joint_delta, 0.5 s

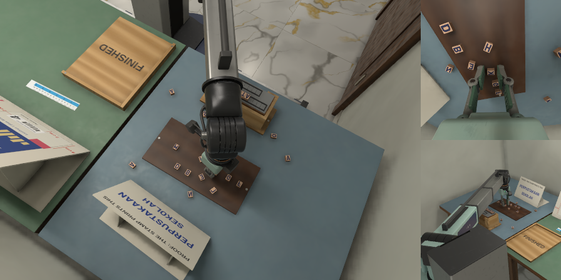R joints 57 84 240 223 0 -84 -43, 554 -767 32, 0 0 -100, 23 97 0, 26. Torso joints 644. Camera 603 -979 743, -13 36 -92, 86 50 7

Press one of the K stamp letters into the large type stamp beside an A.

R500496500500500504500474
